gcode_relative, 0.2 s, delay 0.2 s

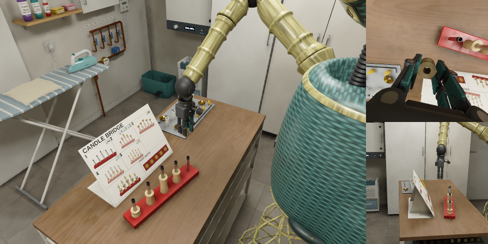R 617 -92 204, 0 -1 -100, 22 97 -1, 33. Base. Camera 142 716 947, 42 -69 -60, -86 -51 -1

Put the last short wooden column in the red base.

G91 G1 X-25.4 Y32.3 Z-8.4 A0.0 B0.0 C0.0 S0.4
